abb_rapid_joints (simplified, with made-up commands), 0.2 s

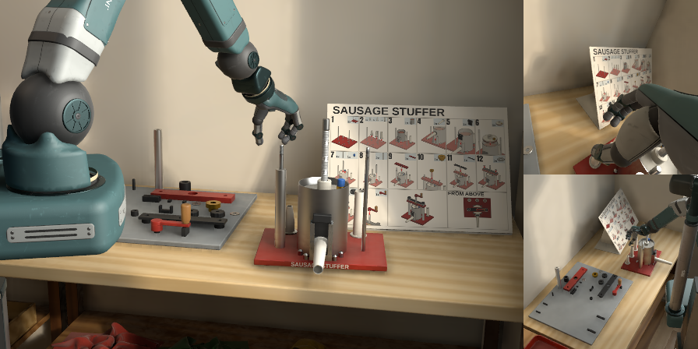R joints -42 23 118 -6 36, 467 406 1079, -7 41 -91, 97 24 4, 39, tips 15 20 124, 24 74 125, 7 74 125. Torso joints 730. Base. Camera 149 -1077 1391, 19 95 -25, 98 -19 1
MoveAbsJ [-41.7,23.3,117.8,-6.5,35.9], v10, fine, tool0;
g_MoveTo 39.3;
Set_thumb [15.0,19.7,124.1];
Set_index [24.1,73.8,124.9];
Set_middle [6.8,74.3,124.7];
Set_torso [730.0];
Set_base [0.0,0.0,0.0];

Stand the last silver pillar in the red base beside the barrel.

MoveAbsJ [-46.4,27.4,110.3,-3.0,35.7], v300, fine, tool0;
g_MoveTo 39.6;
Set_thumb [15.2,19.4,124.2];
Set_middle [6.8,74.3,124.6];
